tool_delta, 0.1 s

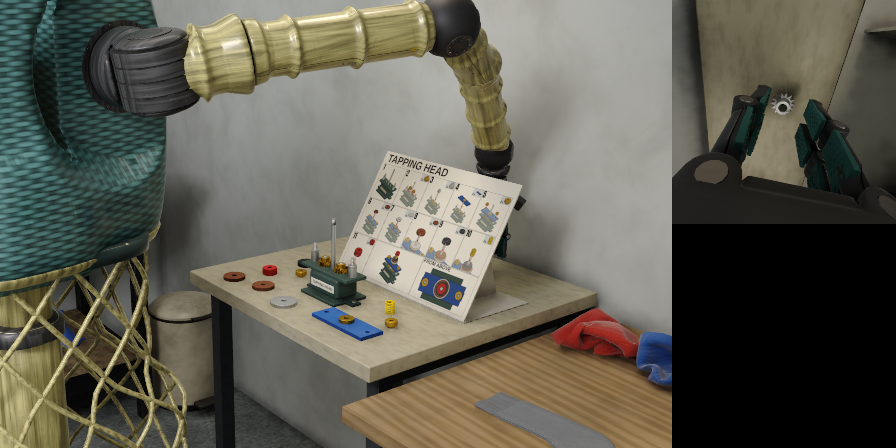R 355 645 2027, 0 100 0, -86 0 -50, 40. Base. Camera 708, 0 28 96, 100 -1 0

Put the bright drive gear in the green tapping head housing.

R499500512500500502500 B500500500
